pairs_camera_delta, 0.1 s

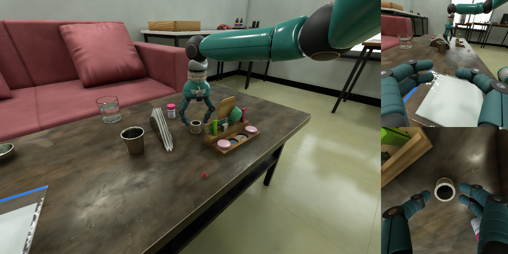R 21 -26 602, 0 85 52, -99 7 -10, 49, tips 0 -33 145, 12 33 146, -12 33 146. L -430 123 226, 70 -32 64, 71 33 -62, 34, tips 0 26 130, 12 -25 131, -12 -25 130. Base. Head -39 32. Camera 341, 0 -85 -52

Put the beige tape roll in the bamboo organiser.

R: position x=+0 y=+9 z=+5 rotation rx=+0.1 ry=+0.0 rz=+0.0 grip=+1 thumb thumb_x=+0 thumb_y=-1 thumb_z=+0 index index_x=+0 index_y=-1 index_z=+0 middle middle_x=+0 middle_y=-1 middle_z=+0 | L: position x=+0 y=+0 z=+0 grip=+1 thumb thumb_x=+0 thumb_y=+0 thumb_z=+0 index index_x=+0 index_y=+0 index_z=+0 middle middle_x=+0 middle_y=+0 middle_z=+0 | base forward=+0 left=+0 turn_left=+0.0
